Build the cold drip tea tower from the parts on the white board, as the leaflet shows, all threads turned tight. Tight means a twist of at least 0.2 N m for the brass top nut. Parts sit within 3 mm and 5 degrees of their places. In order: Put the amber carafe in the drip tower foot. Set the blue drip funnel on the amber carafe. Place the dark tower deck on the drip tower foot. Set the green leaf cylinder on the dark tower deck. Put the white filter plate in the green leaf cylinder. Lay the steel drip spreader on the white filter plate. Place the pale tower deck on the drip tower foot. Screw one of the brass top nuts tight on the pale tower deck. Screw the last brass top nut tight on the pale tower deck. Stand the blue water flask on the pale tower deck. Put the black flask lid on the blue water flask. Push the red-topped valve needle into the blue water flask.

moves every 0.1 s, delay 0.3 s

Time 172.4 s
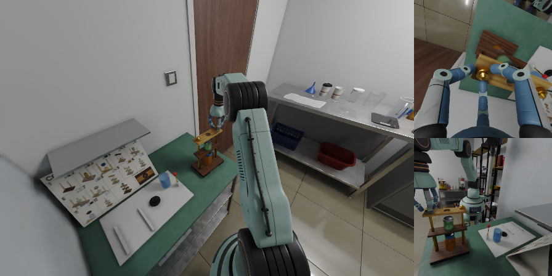C540 R516623421500600500432500427033t500475647i521512646m479512647e523542336

R500499500500481500500
hold
hold
Rt500506500i496498500m504497500
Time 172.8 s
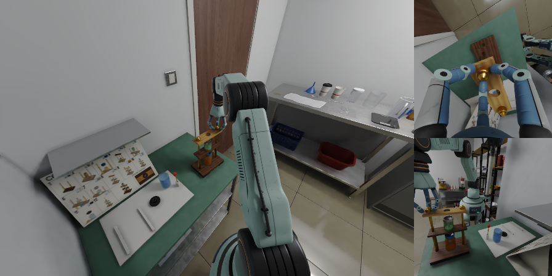C540 R516623421500600500489500401033t500475647i521512646m479512647e523542337

hold
Rt500506500i496498500m504498500
Rt500506500i496498500m501500500
Rt500502499i500499500m501499499
